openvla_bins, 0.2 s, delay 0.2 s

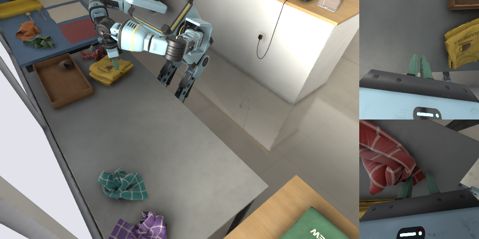R -486 -476 1633, -1 64 77, 39 -70 59, 34. L -320 -266 1191, 0 65 76, -34 -72 61, 8. Base. Camera 954, 0 -65 -76

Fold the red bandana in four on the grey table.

129 122 126 128 128 128 79 128 128 128 128 128 128 21 128 128 128
